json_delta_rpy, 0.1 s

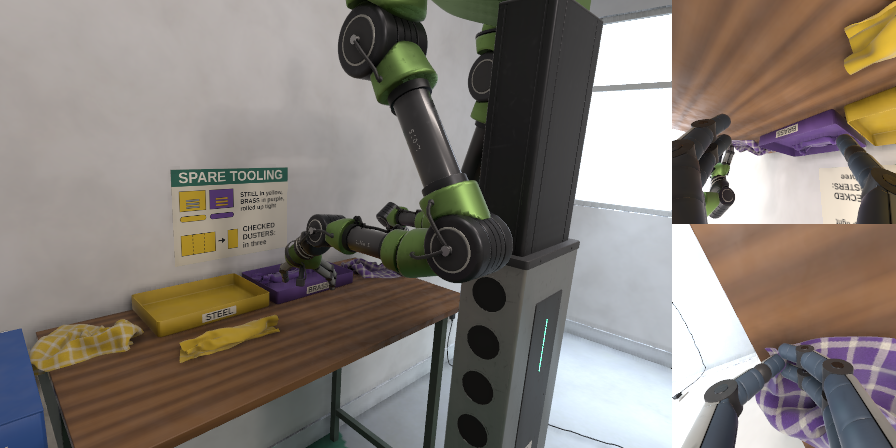R 488 -402 858, 0 0 -100, 27 96 0, 0, tips 0 -7 145, 12 3 147, -12 3 147. L 360 151 977, 41 -49 -77, 77 64 0, 110, tips 0 64 146, 12 -63 147, -12 -63 147. Base. Camera -430 777 1344, 73 -66 -21, -66 -75 4

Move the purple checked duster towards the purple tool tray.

{"right": {"position": {"x": 0.3, "y": 1.0, "z": 4.5}, "rotation": {"roll": 0.0, "pitch": 0.0, "yaw": 0.3}}, "left": {"grip": 0.88}}
